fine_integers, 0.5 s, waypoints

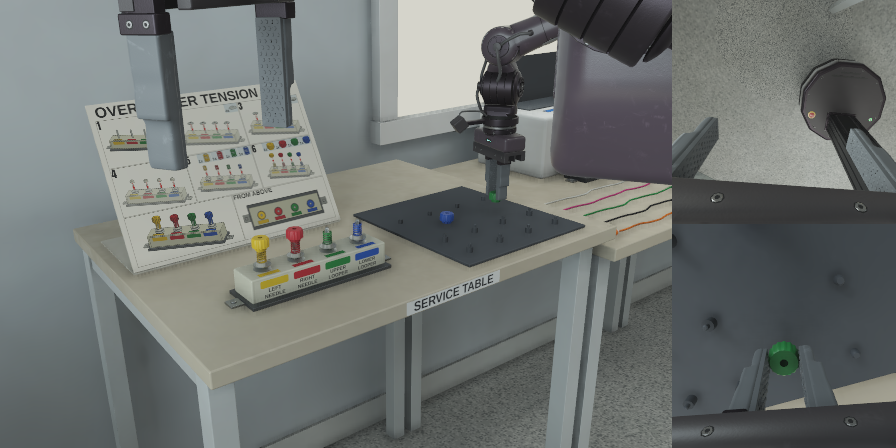R 320 -551 898, 0 0 -100, 73 -69 0, 25. L 285 391 1221, 0 0 -100, 0 -100 0, 110. Base. Camera 37 742 1308, 42 -84 -34, -90 -43 -3
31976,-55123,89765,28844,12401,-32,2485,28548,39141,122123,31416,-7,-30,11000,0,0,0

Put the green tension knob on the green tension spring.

36031,-46539,92920,18523,25397,-129,38,28574,39203,122099,31405,-7,-12,11000,5,1,1
